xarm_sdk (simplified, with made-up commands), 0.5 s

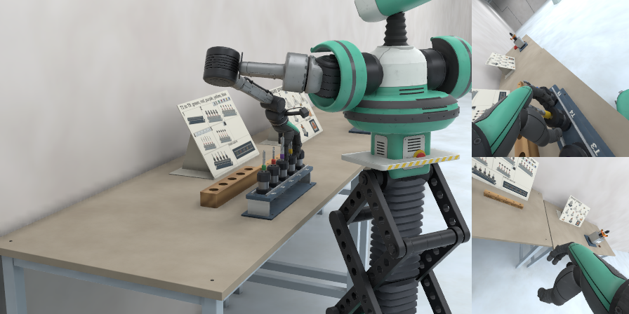R 357 -421 1061, 0 1 -100, 100 9 0, 58, tips 15 10 124, 24 83 125, 6 83 125, -10 40 66, -22 40 59. L 388 108 929, -1 -1 -100, -54 84 0, 48, tips 15 -15 124, 24 -78 125, 6 -78 125, -10 -41 66, -22 -40 59. Base. Camera -1478 1286 1473, 86 -45 -24, -46 -89 0
right.set_servo_cartesian([356.6, -421.1, 1061.0, -179.8, -0.5, 95.2])
right.set_gripper_position(514)
right.move_thumb(15.0, 10.2, 124.1)
right.move_index(24.1, 83.2, 125.5)
right.move_middle(6.5, 83.3, 125.4)
right.move_ring(-9.9, 39.9, 66.1)
right.move_little(-21.6, 39.6, 59.0)
left.set_servo_cartesian([387.8, 107.9, 928.7, 180.0, -0.7, -147.4])
left.set_gripper_position(422)
left.move_thumb(15.1, -15.4, 124.5)
left.move_index(24.0, -77.8, 125.5)
left.move_middle(6.5, -78.3, 125.3)
left.move_ring(-9.7, -40.5, 65.8)
left.move_little(-21.6, -39.6, 59.1)
base.move(0.0, 0.0, 0.0)

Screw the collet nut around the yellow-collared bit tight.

right.set_servo_cartesian([356.5, -420.7, 1061.1, -179.8, -0.4, 95.2])
right.set_gripper_position(517)
right.move_thumb(15.2, 10.2, 124.2)
right.move_index(24.1, 82.8, 125.3)
right.move_middle(6.4, 83.4, 125.2)
right.move_ring(-9.9, 39.8, 66.2)
right.move_little(-21.4, 39.6, 58.7)
left.set_servo_cartesian([389.8, 108.7, 928.6, 179.5, 0.0, -99.9])
left.move_thumb(15.0, -15.6, 124.5)
left.move_index(23.9, -77.9, 125.5)
left.move_middle(6.0, -77.9, 125.3)
left.move_ring(-9.7, -40.6, 65.9)
left.move_little(-21.4, -39.4, 59.2)
base.move(0.0, -0.1, 0.0)
